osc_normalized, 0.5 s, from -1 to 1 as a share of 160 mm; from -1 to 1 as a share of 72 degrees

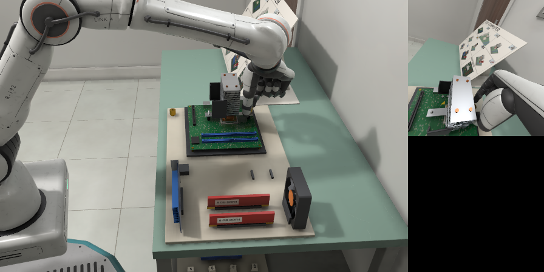R 698 97 70, -14 12 -98, 65 76 0, 15, tips 21 40 177, 22 89 178, 10 64 92, -14 59 82, -31 58 74. Base. Camera 346 -788 644, 20 79 -58, 97 -24 0

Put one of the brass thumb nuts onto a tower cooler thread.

[0.000, 0.000, 0.000, 0.000, 0.000, 0.000, 0.11, 0.000, -0.165, 0.001, 0.002, 0.182, 0.000, -0.004, -0.019, 0.067, 0.005, -0.009, 0.051, 0.002, -0.011, 0.033, 0.000, 0.000, 0.000]
